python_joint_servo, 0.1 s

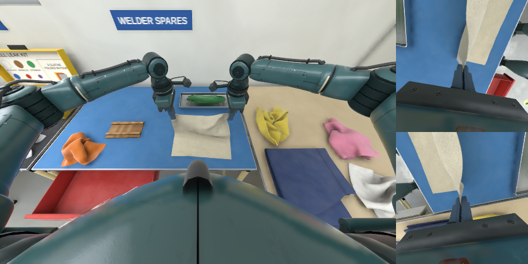R joints 88 31 -96 88 88 -84 -33, 504 -139 940, 0 -2 -100, 100 -1 0, 2. L joints 79 30 -82 88 84 -87 -34, 504 105 946, 0 -11 -99, -100 0 0, 2. Torso joints 417. Base. Head 0 52. Camera 105 0 1339, 62 0 -78, 0 -100 0
right.servo_j([1.544, 0.545, -1.673, 1.537, 1.538, -1.474, -0.569])
right.gripper.move(0.002)
left.servo_j([1.384, 0.525, -1.427, 1.530, 1.470, -1.524, -0.586])
left.gripper.move(0.002)
torso.move(0.417)
base.move(0.000, 0.000, 0.000)
head.move(0.000, 0.899)

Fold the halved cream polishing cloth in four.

right.servo_j([1.511, 0.497, -1.676, 1.419, 1.521, -1.447, -0.635])
right.gripper.move(0.003)
left.servo_j([1.366, 0.480, -1.433, 1.414, 1.450, -1.496, -0.656])
